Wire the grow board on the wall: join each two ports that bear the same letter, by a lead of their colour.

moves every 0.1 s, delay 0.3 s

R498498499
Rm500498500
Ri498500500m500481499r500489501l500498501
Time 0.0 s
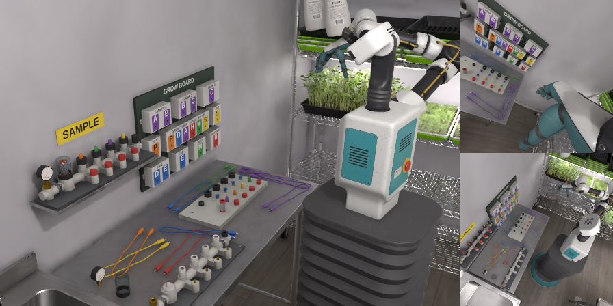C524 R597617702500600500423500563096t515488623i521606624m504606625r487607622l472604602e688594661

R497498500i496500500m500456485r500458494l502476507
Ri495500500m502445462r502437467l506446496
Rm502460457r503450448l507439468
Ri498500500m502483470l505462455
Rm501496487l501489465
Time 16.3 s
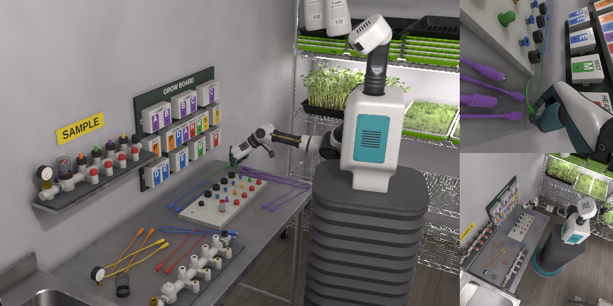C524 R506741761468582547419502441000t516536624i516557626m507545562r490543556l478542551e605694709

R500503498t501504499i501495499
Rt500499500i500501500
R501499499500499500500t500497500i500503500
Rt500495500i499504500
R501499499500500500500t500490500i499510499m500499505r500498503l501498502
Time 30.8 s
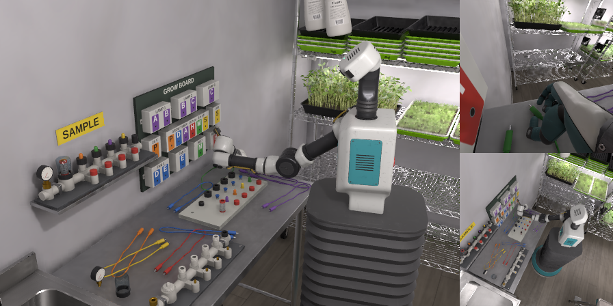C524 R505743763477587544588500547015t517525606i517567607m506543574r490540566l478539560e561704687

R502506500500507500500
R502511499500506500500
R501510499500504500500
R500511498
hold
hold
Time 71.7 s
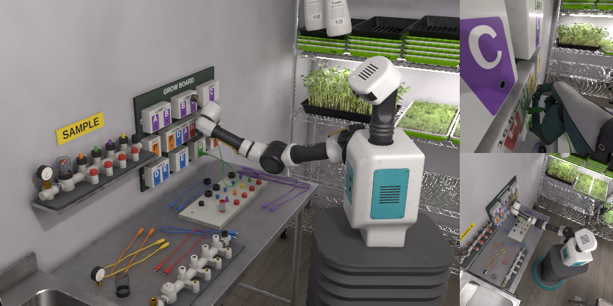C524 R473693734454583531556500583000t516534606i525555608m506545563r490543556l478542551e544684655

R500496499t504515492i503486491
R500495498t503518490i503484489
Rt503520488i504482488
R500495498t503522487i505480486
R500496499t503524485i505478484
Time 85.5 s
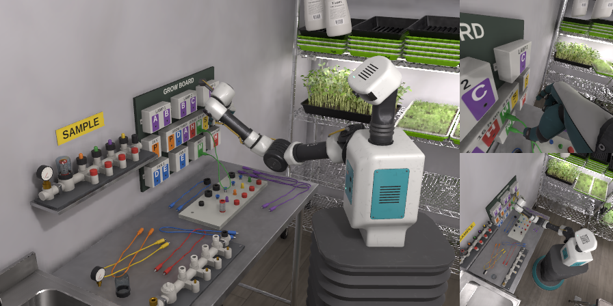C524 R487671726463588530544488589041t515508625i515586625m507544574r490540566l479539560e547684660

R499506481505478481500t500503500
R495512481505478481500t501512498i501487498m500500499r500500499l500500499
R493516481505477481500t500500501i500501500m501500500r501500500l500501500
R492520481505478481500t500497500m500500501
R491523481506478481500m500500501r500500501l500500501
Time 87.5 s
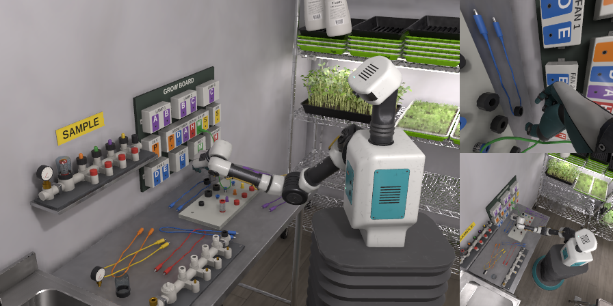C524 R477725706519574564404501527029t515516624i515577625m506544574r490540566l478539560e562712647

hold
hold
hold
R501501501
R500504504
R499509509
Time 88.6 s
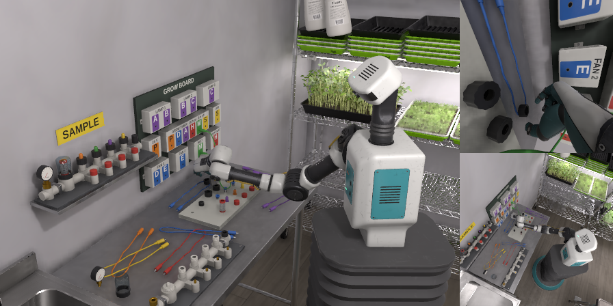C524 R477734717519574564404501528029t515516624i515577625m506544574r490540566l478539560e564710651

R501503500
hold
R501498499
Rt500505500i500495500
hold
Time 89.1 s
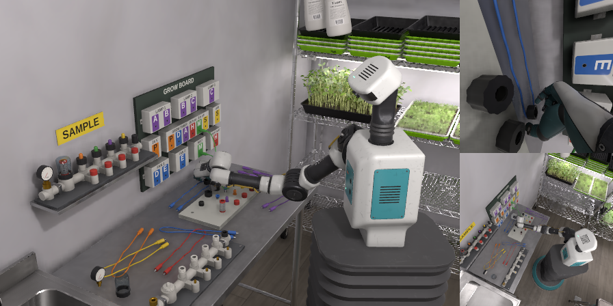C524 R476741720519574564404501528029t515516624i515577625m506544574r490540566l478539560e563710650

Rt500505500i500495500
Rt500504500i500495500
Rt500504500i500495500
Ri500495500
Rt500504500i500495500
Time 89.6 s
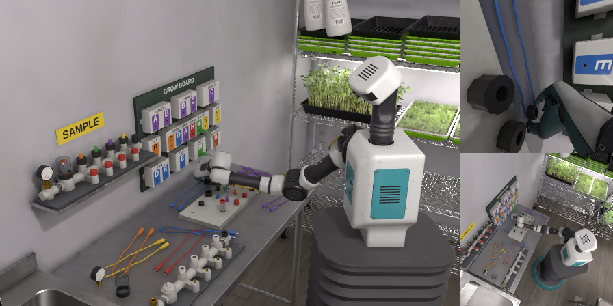C524 R476741720519574564404500528022t515521624i515572625m506544574r490540566l478539560e563710650

Rt500499500i500499500
Rt500504499i500496499m500500499r500500499l501500499
Rt500508498i501492498m500500497r500500497l501500497
hold
Rt501509498i501492498m500500497r500500497l501500497
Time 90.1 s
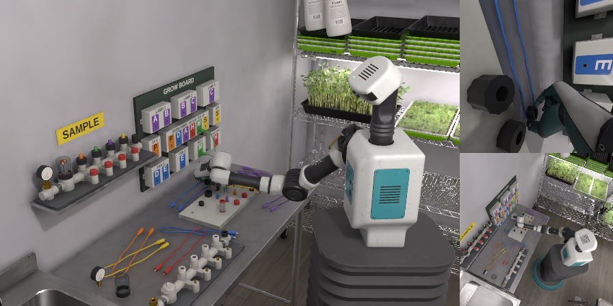C524 R476741720519574564404500528018t515523624i515568626m506544574r490540566l478539560e563710650

Rm500500497r500500497l501500497
Rm500500497r500500497
Rt500508499m500500497r500500497l500500498
R501497498i501492498m500500497r500500497l500500498
R501491497
R501483494m500500497r500501498l500501498
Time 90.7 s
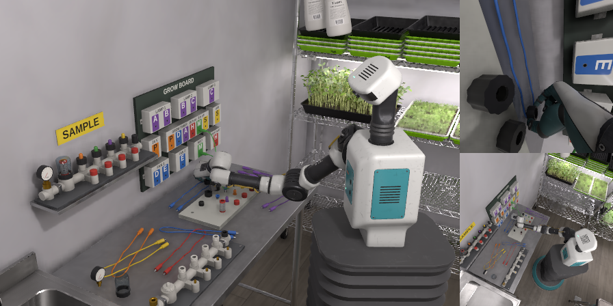C524 R476741720519574564404500528015t516525624i516567625m506544569r490540561l479539555e563710650

R502474489
R503471484
R504475483m500501498r499501499l500501499
R503481486
R502490492
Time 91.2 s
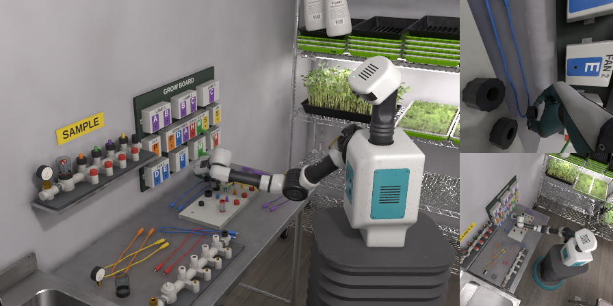C524 R477736717519574564404500528016t515525624i516567625m507544565r491540558l479540552e564710651

R501495497r500502499l500501499
hold
hold
R500494495498500501500
R499488489496499502500
R498480480494498502500
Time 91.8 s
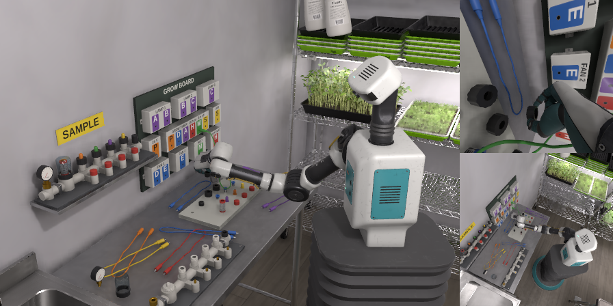C524 R477728712519574564404500528016t515525624i516567625m507545563r490542556l478542551e564711651

R497476472491496503500
R494477465484494504500
R492482464479493505500
R490488466475494506500
R490493468472494505500
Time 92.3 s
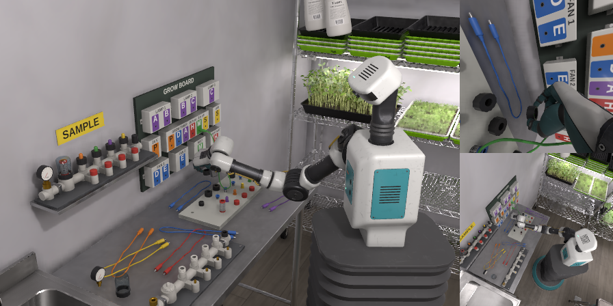C524 R476722705514580558403500525016t515525624i516567625m507545563r490543556l478542550e564710651

R491496470472494504500
R491497471472494504500
R493500471471495502500
R495502472471495500500
R495505475471494499500
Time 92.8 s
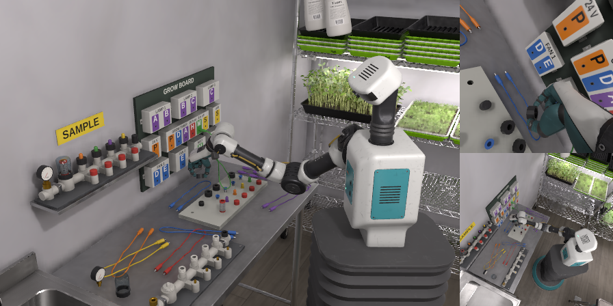C524 R470718686502598519401500513016t515525624i516567625m507545563r490543556l478542550e563705656

R495509477471494500500
R496512479471495500500
R496514481471497501500
R495514484472499502500
R495515487473500503500t501509498
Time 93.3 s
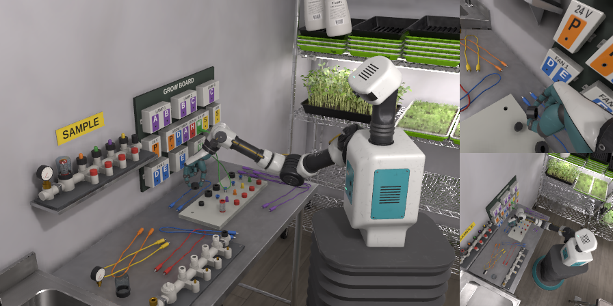C524 R467721670503595469400504502016t515525624i516567625m507545563r490543556l478542550e562699661

R496520490480500503500
R498525494488501502500
R501523496
R502515498
R502507499500500500500
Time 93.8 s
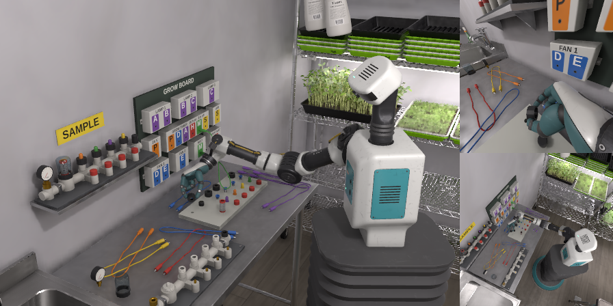C524 R464729661502570429400500498016t515525624i516567625m507545563r490543556l478542550e560697661

hold
hold
hold
Rt500504499i500496499
Rt499500500i500499500
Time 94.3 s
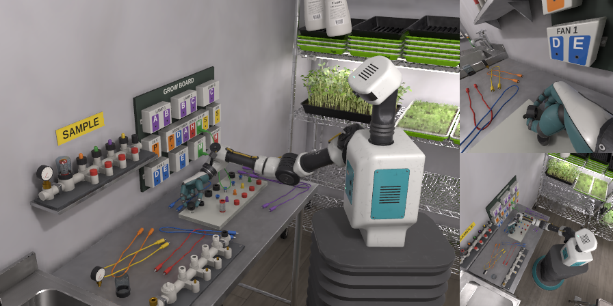C524 R464736661501567425400500499016t516525624i516567625m507545563r490543556l478542550e558698659

Rt500498500i500502500
Rt500496500i500504500
Rt500495500i500505500
R501497498m500499502r500499502l500499501
Rt499498500m500499506r500499504l500499503
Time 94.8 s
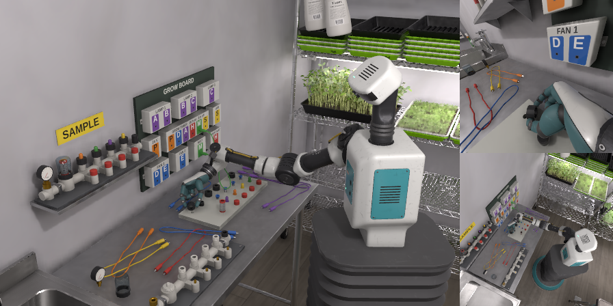C524 R464737661501567426400500499018t516524624i515568625m507545563r490543556l478542550e558698659

Ri500501500m500498507l501498506
Rm500499507r500499506l500499504
Rm500500505
R501497498504500500500i500501500m500501504r500499505l500500502
R501495497512500500500r500500502
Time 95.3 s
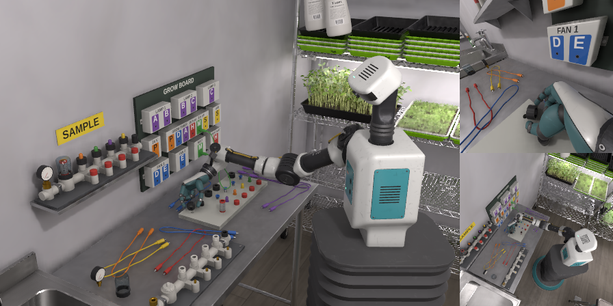C524 R464737660501567426400500499024t516519624i515573625m507543568r490542559l478540554e558698659

R501495496518500500500r500500502
R502495495520500501500l501500502
R502496494520500501500
R501496495520500500500
R500496495520500500500l500499501
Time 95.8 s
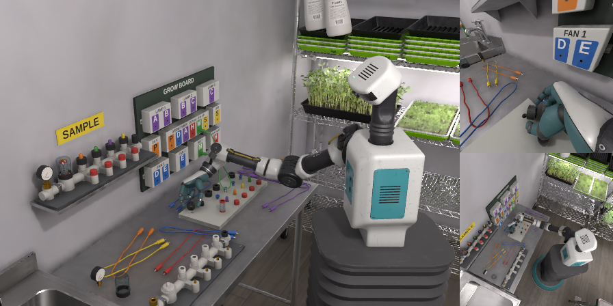C524 R464736660501577436400500498025t515519624i515574625m507544574r490540565l478540557e561701659

R501496495519500500500
R501497494519500500500
R501497494520500500500
R501498494520500500500
R501498495520500500500
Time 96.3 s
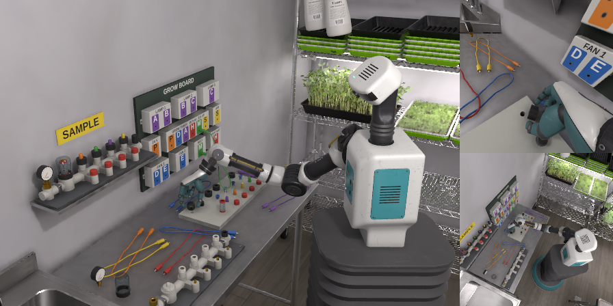C524 R464736659500594467400500499025t515519624i515575625m507544574r490540566l479539559e563708653

R501498495520500500500
R501498494520500500500
R501498494520500500500
R501499495520500500500
R501499495520500500500
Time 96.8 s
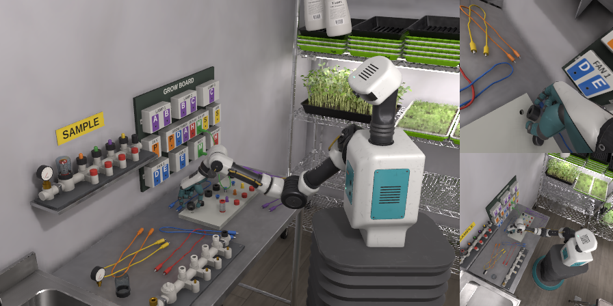C524 R464736658500600502400500499025t515519624i515575625m507544574r490540566l479539560e561714641

R501499496520500500500
R501500496520500500500
R501500496520500500500
R501500495520500500500
R501500496520500501500
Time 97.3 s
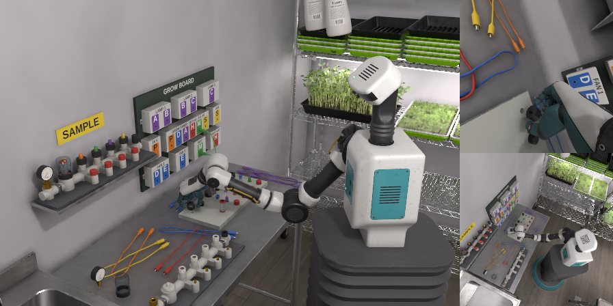C524 R464736657500593536400500499025t515519624i515575625m507544574r490540566l479539560e560719626

R501501496520500501500
R501501497520500500500
R501500497516500500500
R501499498
hold
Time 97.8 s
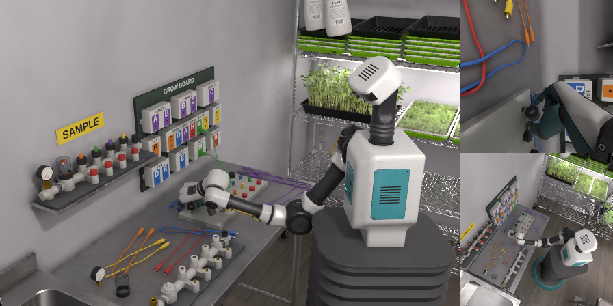C524 R464736657499575567400500499025t515519624i515575625m507544574r490540566l479539560e562723613

hold
hold
R501499499
Rt500505500i500495500
R501499499
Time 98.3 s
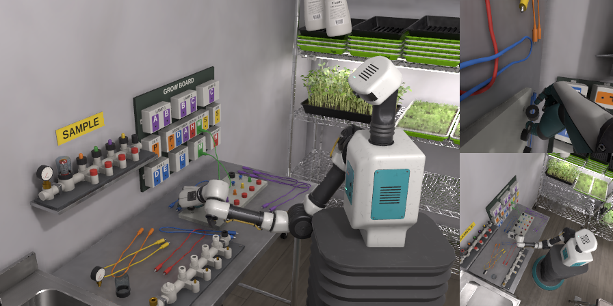C524 R464736657499564576400500499025t515519624i515575625m507544574r490540566l479539560e563723610

Ri500495500
Rt500504500i500495500
Rt500504500i500495500
Rt500501500i500497500
Rt500503499i500496499
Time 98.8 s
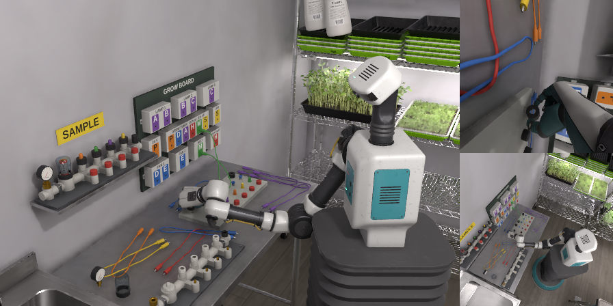C524 R464736657499565576400500499018t515524624i515569626m507544574r490540566l479539560e563723610

Rt500508498i501492497m500500497r500500497l501500498
Ri501492498
Rt501509498i501491498m500500497r500500497l501501497
Rm500500497r500500497l501500497
Rm500500497r500500497l501500497
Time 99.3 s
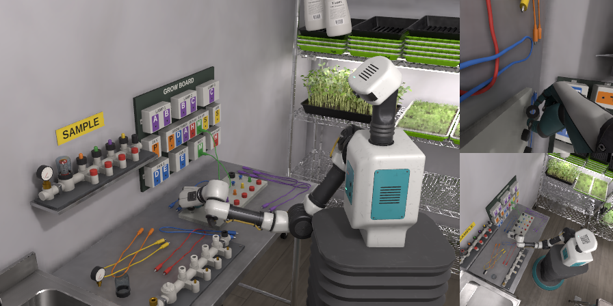C524 R464736657499565576400500499015t515525624i515567625m507544572r490540565l479539559e563724610

Rm500500497r500500497l500500498
Rm500500497r500500497l500500498
R501493499
R501486499t500508498m500500497r500501497l500501498
R501476500500501501500
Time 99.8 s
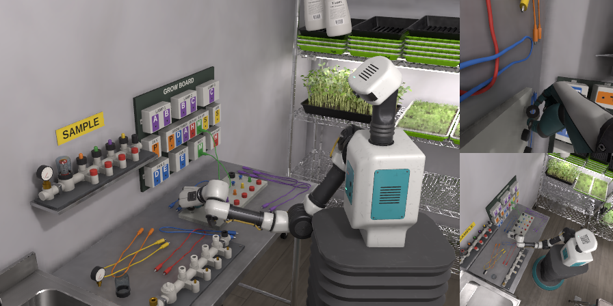C524 R464736657499565576400500499015t516525624i515567625m507544568r490540560l479539554e563724610

R502469501498503502500
R505465504492508507500m500501498r499501499l500501499
R509467506487512512500
R511471507484515515500
R511477507483515515500r500502499l500501499
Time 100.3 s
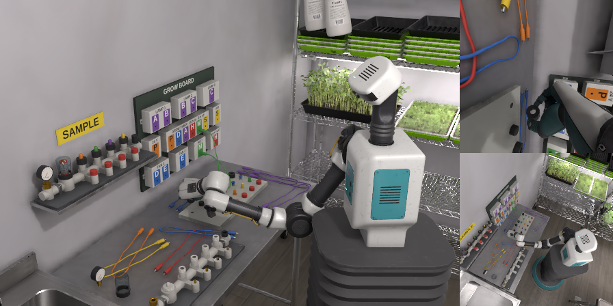C524 R464727657500566575400498502015t515525624i515567625m507544564r491541557l479540552e561722610

R509481506482515515500
R507485504481514515500
R505489503480513515500
R503493503479512514500
R500497502479510512500
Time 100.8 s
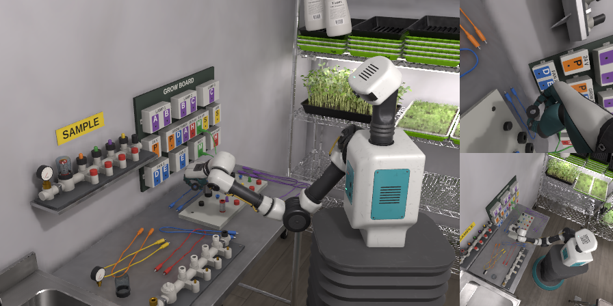C524 R469716660496585552408477531016t515525624i515567625m507545563r490543556l478542551e559721616

R498499501481508510500
R498500500486505507500
R500499499491503505500
hold
R501498499498501501500
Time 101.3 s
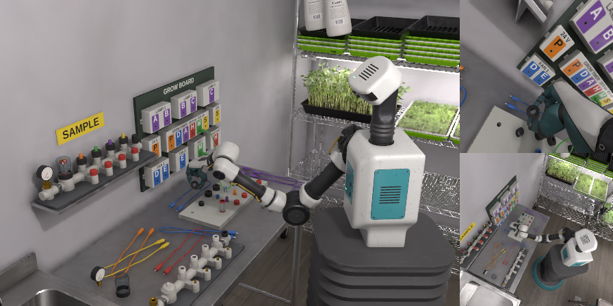C524 R468715661483596520421474556016t515525624i515567625m507545563r490543556l478542551e560720625

hold
R501498499500500500500
B500500499
B498496490
B496489473
R502498501 B493482455
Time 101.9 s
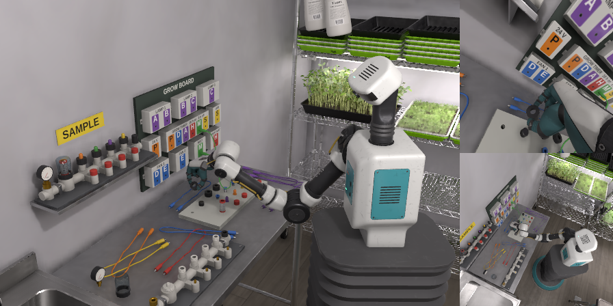C524 R468715660480597514423476560016t515525624i515567625m507545563r490543556l478542551e561719628

B490478442
B489476438
B490477441
B493482452
B495489470
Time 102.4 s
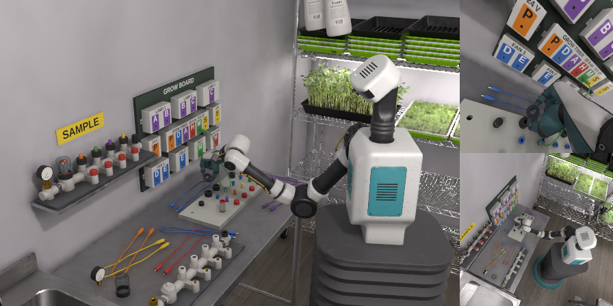C524 R483715682482597517431476568016t515525624i515567625m507545563r490543556l478542551e572719640

hold
hold
hold
hold
hold
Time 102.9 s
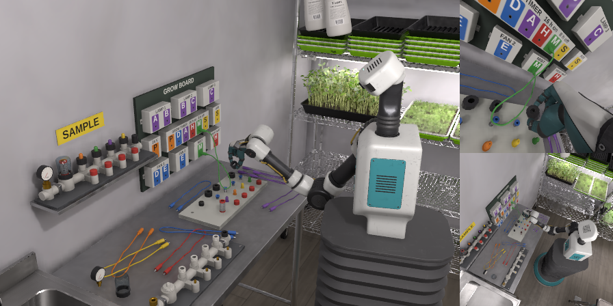C524 R506715707485597519441476577015t515525624i515567625m507545563r490543556l478542551e587720651

hold
hold
hold
hold
hold
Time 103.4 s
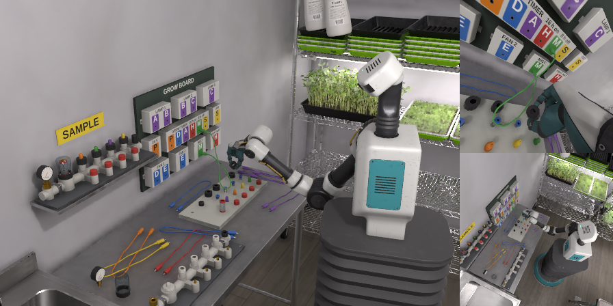C524 R505715707485597519441476577015t515525624i515567625m507545563r490543556l478542551e587719651

R501499499499503502500
R502500499497506505500
R503502499494511509500
R504502499491516512500
R504504500490520515500
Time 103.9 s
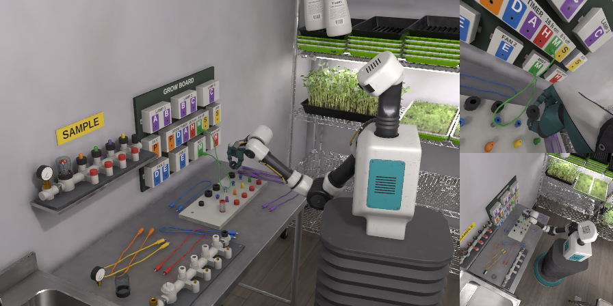C524 R505715706484597519442475578015t515525624i515567625m507545563r490543556l478542551e587720651

R504504500490521516500
R505504501490521517500
R506503502490522517500
R505503503490521518500
R503505504491521518500
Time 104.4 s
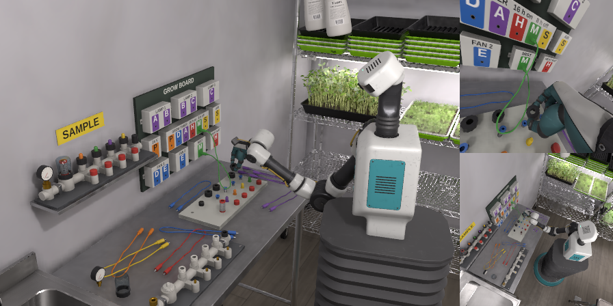C524 R506717706467594511473479594015t515525624i515567625m507545563r490543556l478542551e590722650

R499511507492520517500
R493517510493518516500
R485525511495511510500
R480529510
R482523506500501501500
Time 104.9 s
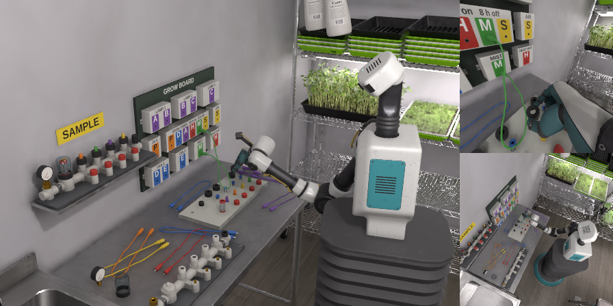C524 R506720709443581513515494599015t515525624i515567625m507545563r490543556l478542551e593724648

R489515502
R496506500
R499500499
hold
hold
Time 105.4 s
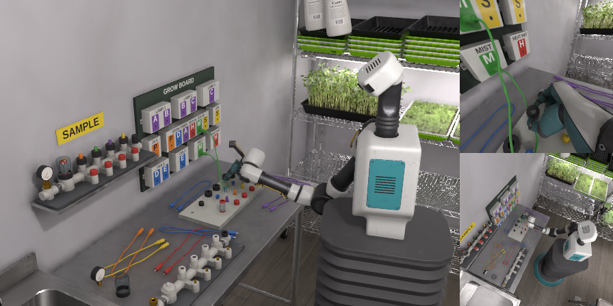C524 R498733714438577516525500597015t515525624i515567625m507545563r490543556l478542551e590723647

R499494498
R497489498
R493484495
R490485493
R489496492
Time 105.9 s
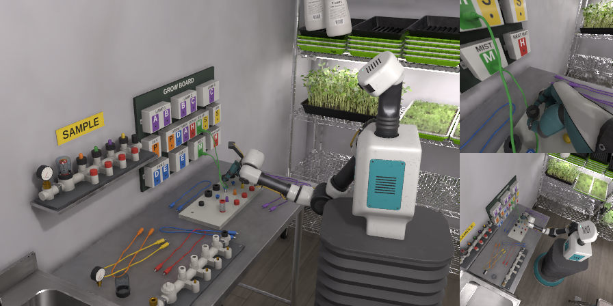C524 R497733714438577516525500597016t515525624i515567625m507545563r490543556l478542551e589723647

R492510493
R499518497
R506518502
R510511505
R510504504
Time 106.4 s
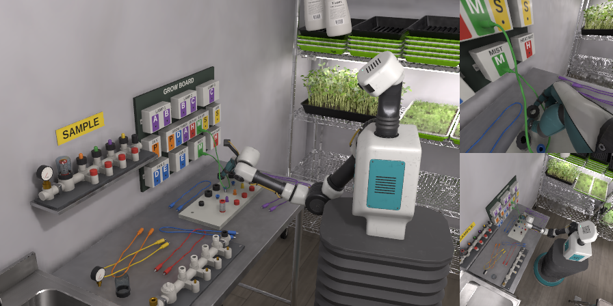C524 R493731711438577516525500597016t515525624i515567625m507545563r490543556l478542551e584721644

R506499501
hold
R502499499
hold
hold
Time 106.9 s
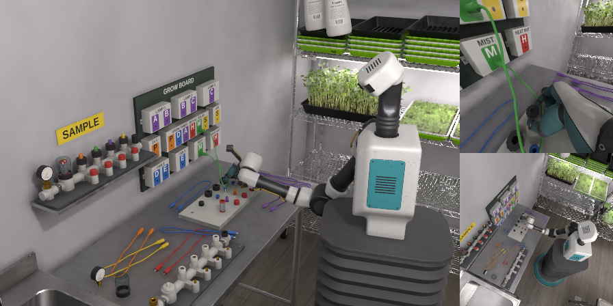C524 R496736713438576516525500597016t515525624i515567625m507545563r490543556l478542551e588723645

hold
hold
hold
hold
hold
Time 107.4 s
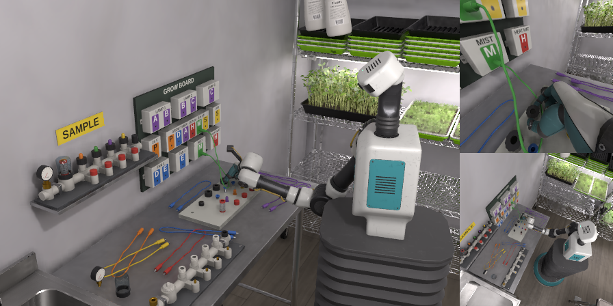C524 R496737713438577516525500597016t515525624i515567625m507545563r490543556l478542551e589723645

hold
hold
R502499499
R503500500
hold
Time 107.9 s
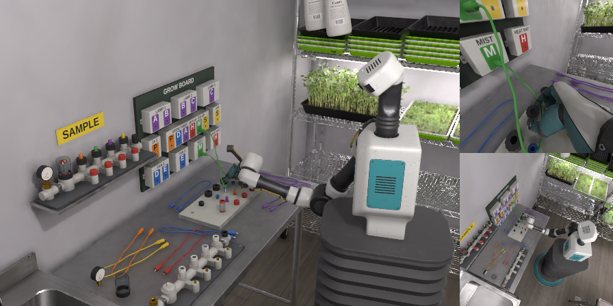C524 R496737713438577516525500597016t515525624i515567625m507545563r490543556l478542551e589723645

R501500499
hold
hold
hold
hold
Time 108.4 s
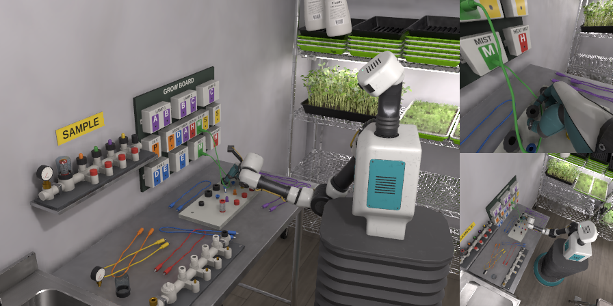C524 R497737713438576516525500597016t515525624i515567625m507545563r490543556l478542551e589723645

Rt501507499i501493498m500500501r500500501l500500501
Rt500502500i500499500m500499505r500499502l501499503
Rt500497500i500505500m499501507r500499505l501498506
Rt500495500i500507500m499499509r500498505l501498507
Rt500495500i500506500
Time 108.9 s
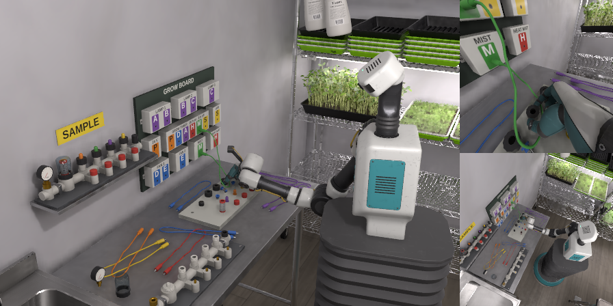C524 R497738713438577516525500597016t515525624i515567625m507545563r490543556l478542551e589723645

Rm500499504r500500502l500499503
R501498499i500501500r500500502
Rr500500502
Rr500500502
Rr500500502
